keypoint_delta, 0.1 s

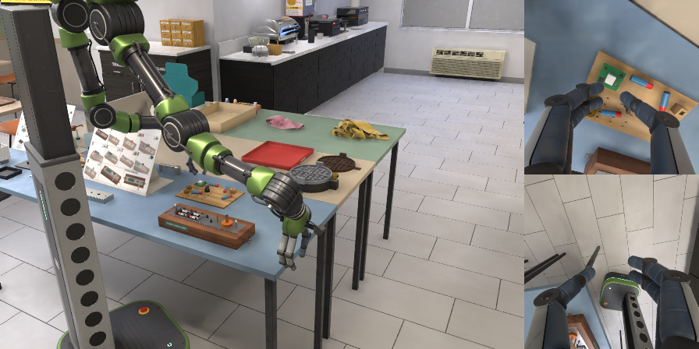R 77 702 1042, 0 100 0, -58 0 -82, 46, tips 0 -32 145, 12 31 147, -12 31 147. L -298 819 1921, -1 100 0, 99 1 -15, 23, tips 0 21 146, 12 -19 147, -12 -19 147. Base. Camera 902, -1 40 92, 100 2 0

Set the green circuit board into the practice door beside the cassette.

R500500500502500503497500496t500501500i500499500m500500500 L499506500506499500497499501t500500500i500500500m500500500 B500500500
